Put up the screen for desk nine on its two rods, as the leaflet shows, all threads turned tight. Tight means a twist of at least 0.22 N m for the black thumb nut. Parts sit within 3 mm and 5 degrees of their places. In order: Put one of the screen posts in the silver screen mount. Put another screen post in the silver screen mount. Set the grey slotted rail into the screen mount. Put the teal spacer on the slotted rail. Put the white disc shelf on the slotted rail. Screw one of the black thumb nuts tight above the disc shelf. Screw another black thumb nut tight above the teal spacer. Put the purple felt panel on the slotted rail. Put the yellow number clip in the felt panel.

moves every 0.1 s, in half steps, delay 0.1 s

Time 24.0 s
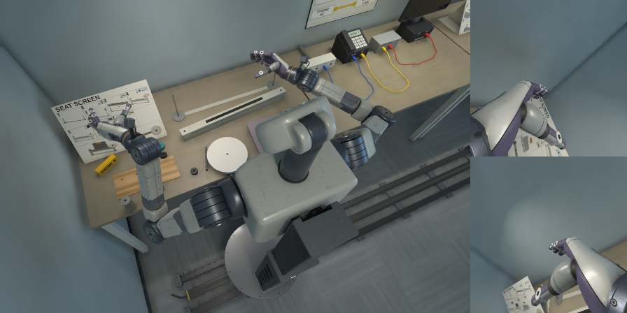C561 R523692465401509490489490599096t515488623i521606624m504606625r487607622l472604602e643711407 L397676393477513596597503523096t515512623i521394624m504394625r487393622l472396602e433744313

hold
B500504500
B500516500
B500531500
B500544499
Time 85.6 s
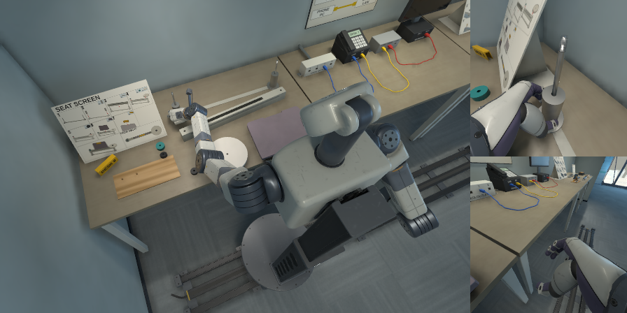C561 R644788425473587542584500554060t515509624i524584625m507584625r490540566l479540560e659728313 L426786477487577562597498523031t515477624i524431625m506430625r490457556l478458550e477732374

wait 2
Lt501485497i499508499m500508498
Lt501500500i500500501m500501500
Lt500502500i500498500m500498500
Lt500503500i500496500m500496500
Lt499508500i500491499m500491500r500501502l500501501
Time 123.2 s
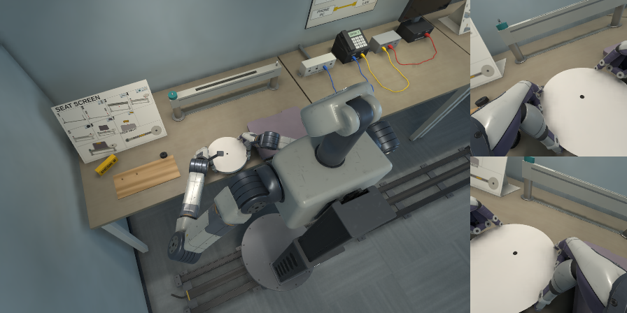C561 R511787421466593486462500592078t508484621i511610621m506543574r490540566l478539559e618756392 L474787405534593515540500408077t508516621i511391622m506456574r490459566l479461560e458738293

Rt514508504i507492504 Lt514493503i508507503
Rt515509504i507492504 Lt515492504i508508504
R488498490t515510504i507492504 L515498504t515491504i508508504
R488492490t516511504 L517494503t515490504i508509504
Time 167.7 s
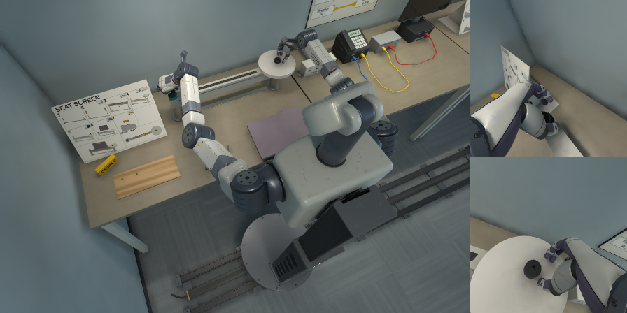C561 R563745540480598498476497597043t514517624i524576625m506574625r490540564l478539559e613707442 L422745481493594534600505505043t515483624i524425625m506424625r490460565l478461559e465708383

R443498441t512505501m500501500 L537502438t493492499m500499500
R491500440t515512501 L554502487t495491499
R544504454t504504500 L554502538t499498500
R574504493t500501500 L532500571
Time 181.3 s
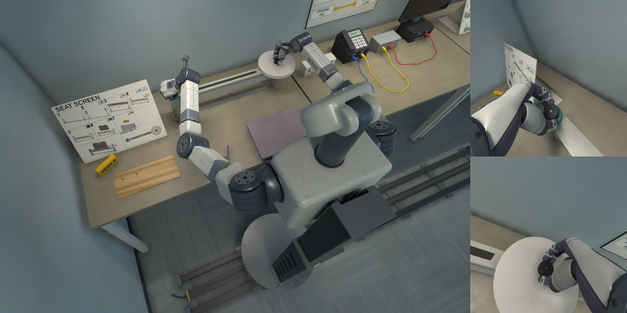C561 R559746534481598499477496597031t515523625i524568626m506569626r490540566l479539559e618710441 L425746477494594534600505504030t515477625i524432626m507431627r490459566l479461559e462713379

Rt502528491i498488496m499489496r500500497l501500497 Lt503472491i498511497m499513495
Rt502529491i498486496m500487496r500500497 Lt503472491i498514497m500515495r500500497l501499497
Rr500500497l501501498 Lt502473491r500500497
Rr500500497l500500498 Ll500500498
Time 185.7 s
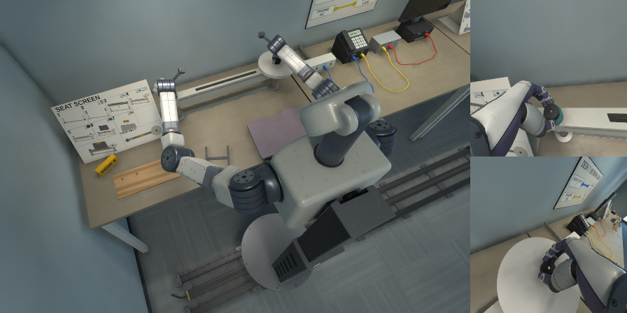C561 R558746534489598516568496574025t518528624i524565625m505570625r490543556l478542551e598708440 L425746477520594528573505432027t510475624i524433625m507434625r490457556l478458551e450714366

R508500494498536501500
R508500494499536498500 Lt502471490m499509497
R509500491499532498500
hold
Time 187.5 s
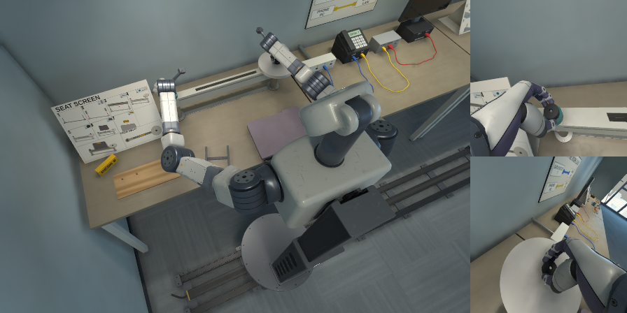C561 R557746535491598519583497556024t511529623i524563625m507573626r490543556l478542551e584698440 L425746477520594528573505432027t512475624i524433625m507433625r490457556l478458551e450714365

R499498498
hold
Rt505516495i498494498m499488496 Lt504480495i499509498m499507498
Rt501504499i500499499m500497499 L499500498t501495499i500502499m500502499
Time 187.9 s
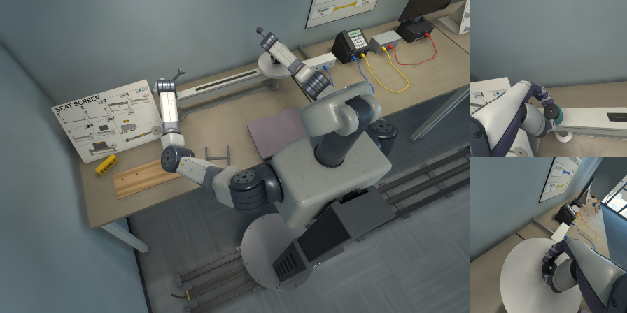C561 R557746535491598519583497556024t511529623i524563625m506573626r490543556l478542551e584698440 L425746477519594528573505431027t512475624i524432625m507433625r490457556l478458551e450714365

Rt500498500i500501500m500501500 Lt500501500i500498500m500498500
Rt500496500i500503500m500503500 Lt499503500i500497500m500496500
Rt501492500i500508500m500505499r500499501l500500501 Lt500506500i500494500m500493500r500500501l500500501
Rt503490501i500512500m500507499r500498504l500499504 Lt501508500i500492500m500492500r500500503l501502503
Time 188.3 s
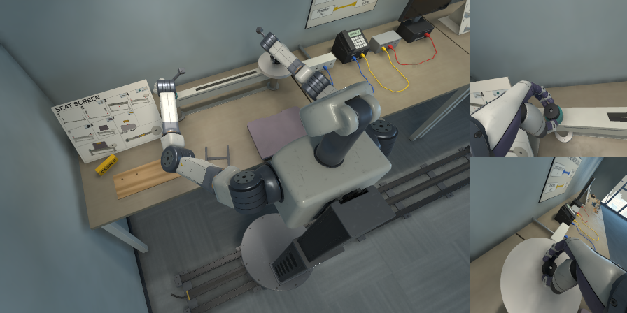C561 R557746535491598519583497556030t510526623i524566625m506576626r490543556l478542551e584698440 L425746477520594528573505432033t512478624i524429625m506430625r490457556l478458551e450714365

Rt504493501i499511500m500503499r500499503l501497504 L500500500t502505500i500495500m500495500r500501503l500501503
Ri499505500m500498500r500499506l500499504 Lt502501500r500502507l501502505
Ri499500500m500496500l500500502 Ll500501503
Rl500500502 Lr500500504l500500503
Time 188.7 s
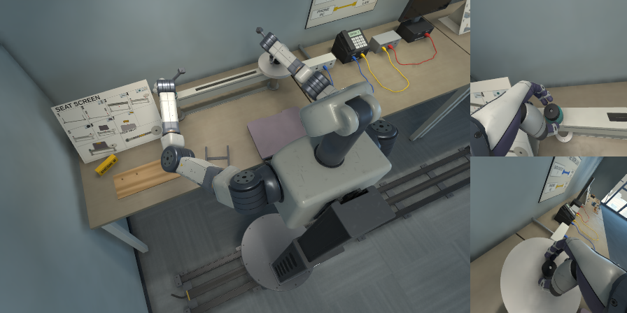C561 R557745535491598519583497556046t514518624i524578625m506579625r490541561l478540555e584698440 L425746477520594528573505432045t514483624i524423625m506424625r490459562l478460556e450714365

Rt501500500r500500502 Lr500500502l500500502
Rm500499500r500500502l501500502 Lr500500502
Rr500500502
Rl500500502 Ll501500501
Rr500499501
R503502501
Rl501500501
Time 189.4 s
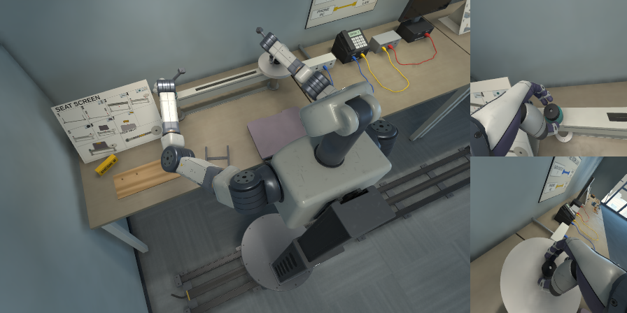C561 R557745535491598519583497556044t515518624i523576625m506576625r490540566l478539559e584698440 L425746477520594528573505432044t514483624i524423625m506424625r490459566l479460559e450714365

hold
hold
R512502492499486498500 L500502500
R526502485498472496500 L501502502502498499500
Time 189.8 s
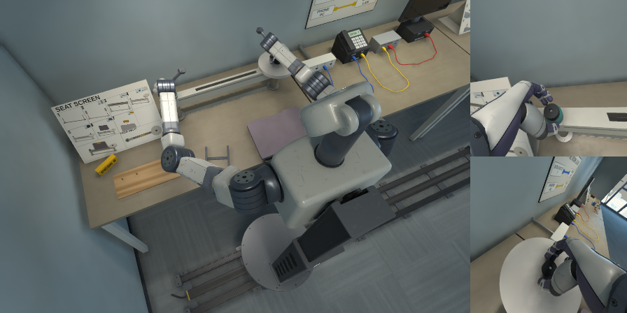C561 R557746535491598519582497557044t515518624i523576625m506576625r490540566l479539560e584698440 L425746477520594528573505432044t514483624i524423625m506424625r490459566l479460559e450714365

R527504487499456498500
R513502496500440500500
R503500501500432500500 L498500501
R501500502500430500500
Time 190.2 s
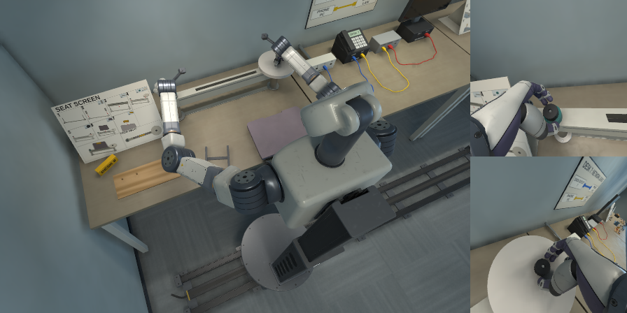C561 R561746532487598514557496582044t516518624i523576625m506576625r490540566l479539560e602712439 L425746477520594529573505432044t514483624i524423625m506424625r490459566l479460559e450714365

R501502502500430500500t499499501 L498502501
R501502502500434500500t500503500i500497500m500496500 Lt501497500i500503500m500503500
R501500502501456502500t500511500i500489500m500488500e534496501 Lt501488500i500512500m500512500
Rt499512500i500489500m500488500 Li500512500
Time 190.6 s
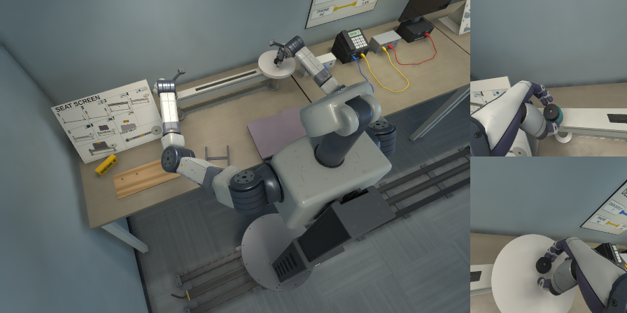C561 R561746532482598506511496599041t516519624i523575625m506574625r490540566l479539560e615715438 L425746477520594529573505432041t515481624i524425625m506425625r490459566l479460559e450714365

Rt499510500i500502500m500495500 Lt500493500i500510500m500510500
R497502499t500503500m500499500 Lt501495499i499499499m500499499
Rt501506498i499492498m500495498l500500499 Lt502483496i499504498m500504497r500500497l500500498
Rt502515495i499485498m499489496r500500497l500500497 Lt503473491i498509496m499509495
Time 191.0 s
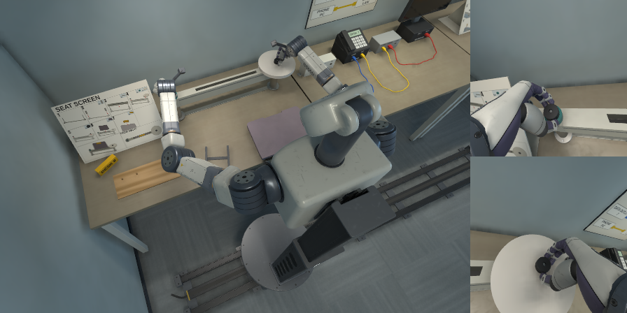C561 R562746532481598506508495600028t515528625i524576625m506567626r490540566l479539560e617715439 L425746477520594529573505432031t515478625i524432625m506432625r490459566l479460559e450714365

Lt503472490i498512496m499511495r500500497l500500497
Rt502518494i499486497m500490496r500500497 Lt503471490i498515496m499514495r500500497
Rt503521493i498485497m500491496r500500497l501501498 Ll501499498
Rt504523492i498484496m500490496l501501498 Lr500500497l501499498
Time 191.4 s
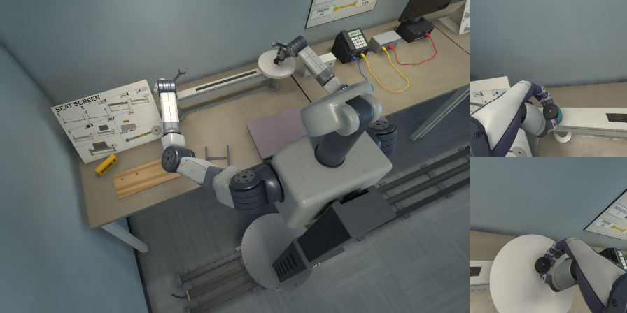C561 R562746533481598506508495600023t514530624i525572626m506563625r490540563l479540557e617715439 L425746477520594529573505432028t515476624i523432625m506432625r490460562l479460556e450714365

Rt504525490i497482495m500488495r500500497l501501498 Li499514496r500500497l500499498
Rr500500497l500500498
Rt505526490i497481495m499487495l500500498 Lr500499497l500500498
Rr500501497l500500498
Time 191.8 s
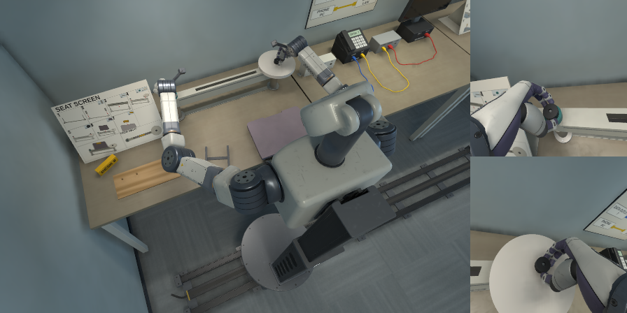C561 R562746533481598506508495600022t514531623i524572626m506563625r490540559l479541554e617715439 L425746477520594529573505432028t514476624i524433625m506432625r490460559l478459553e450714365

Rt504522492i498484496m500489495r500501499 Ll500499498
Rt502510497i499493499m501496498
Rt500499500i500501500m501502500r500499501l500500501 Lr499499499
Rt500497500i500503500m500504500r500499501
Rt500496500i500504500m500505500
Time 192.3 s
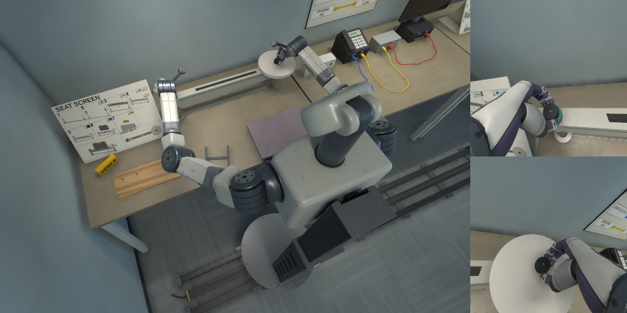C561 R562746532481598506508495600025t514529624i524574626m506564625r491540558l479541553e617715439 L425746477520594529573505432028t514476624i524433625m506432625r490458556l478458551e450714365

Rt501490500i500507499m500512500r500500503l500499502
Rm500513500r500500503l501498503
Ri499500500r500499503l501498503
Ri499495500m500502500r500500502l501499503
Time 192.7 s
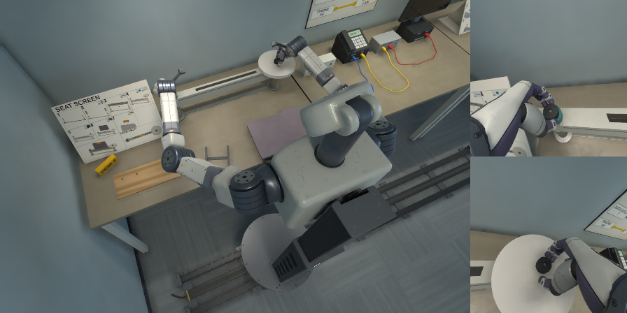C561 R561746532481598506508495600044t515520624i524581625m506576625r491540561l479539555e617715439 L425746477520594529573505432028t514476624i524433625m506432625r490458556l478458551e450714365

R494500505t500499501m500498501r500500502l500500502
R486500509i500497500
R486500509499498498500r500500502l500500501
Rl500500501
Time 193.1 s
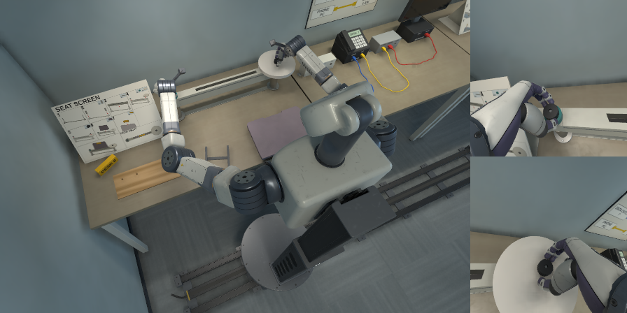C561 R560746533481598506508495600043t515518624i523575625m506576626r491539564l479539558e615714439 L425746477520594529573505432028t514476624i524433625m506432625r490458556l478458551e450714365

Rl500500501
Rt500504500i500497500m500496500r499501502l500501501
Rt500512500i500488500m500487500
Rt500512500
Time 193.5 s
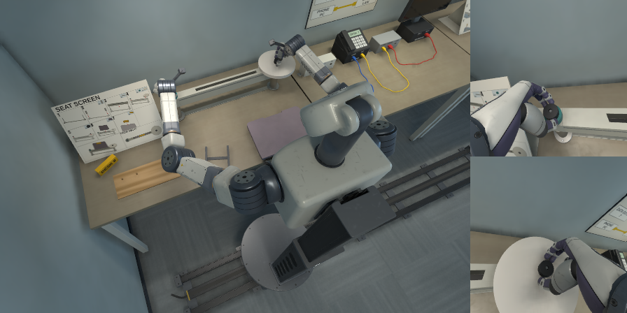C561 R559746534482598506507496600038t515520625i523573625m506573626r490540566l479539559e614713439 L425746477520594529573505432028t514476624i524433625m506432625r490458556l478458551e450714365

Rt501505499i500498500m500498499
Rt502516495i499496498m500495496r500500497l500500498
Rt503527490i498491496m500490494
Rt503529490i498488496m500488495r500500497l501500497
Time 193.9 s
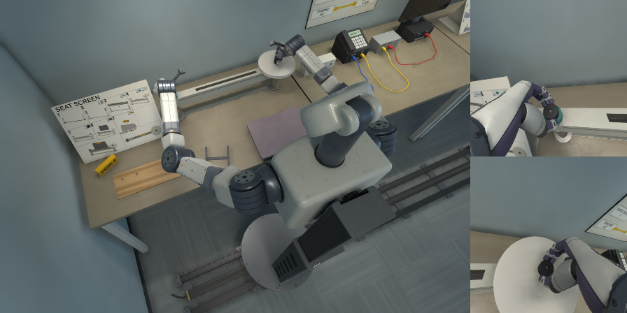C561 R559746534482598505507496600029t515524624i524569625m506568625r490540565l478539558e614713439 L425746477520594529573505432028t515476624i524433625m506432625r490458556l478458551e450714365

Rt503530490i498486496m499486495r500500497
Rt503529490l501501498
Rr500500497l501501498
Rr500500497l500500498
hold
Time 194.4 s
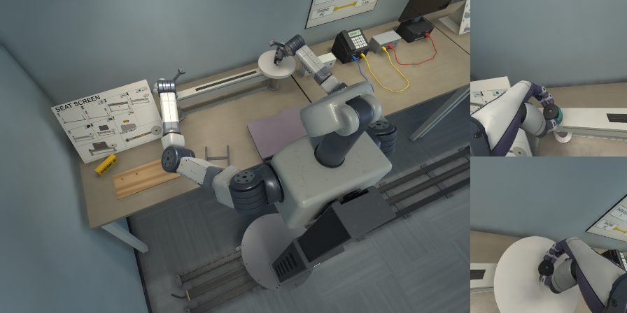C561 R559746534482598505507496600028t514525624i523568625m505567625r490540561l479540555e614713439 L425746477520594529573505432028t514476624i524433625m506432625r490458556l478458551e450714365

Rr500501497l500500498
R501500502500502500500
R501500502500514500500 L498500501499512498500
R499500503500528500500r500501499l500501498 L498500501499526498500
R498500501500536500500 L498500501500534500500
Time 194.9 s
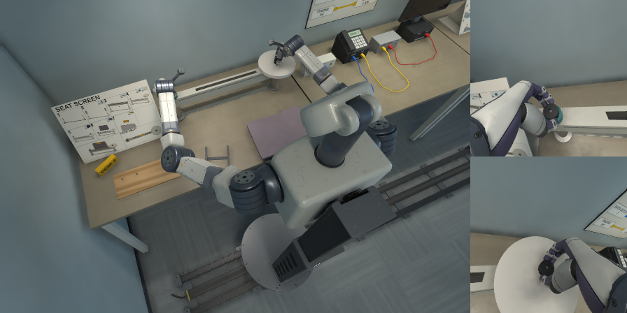C561 R559746534482598506514496599028t513525624i523568625m506568625r490541557l479540552e614713439 L425746477522594527569505428028t516476624i524433625m506433625r490458556l478458551e450714366

R500500500500538500500 L498500501500538500500
R503500501500540500500t509529490r500501499l500501500 L501498502500538500500
R503500501500540500500 L501498502500538500500t497470490i497514496m501511497r500499499
R504500498502540499500t514529491m499484494r499501499 L501498502499538498500
